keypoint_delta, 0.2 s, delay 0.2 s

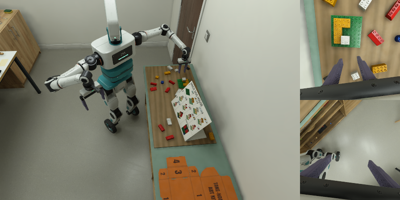R -362 1004 761, 0 100 0, -70 0 -71, 128. L 374 1243 1380, 0 100 0, -97 0 -24, 49. Base. Camera 1336, 2 78 62, 100 -3 0

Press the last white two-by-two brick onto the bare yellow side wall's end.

R500500500 L470530584506500483493501516 B500500500
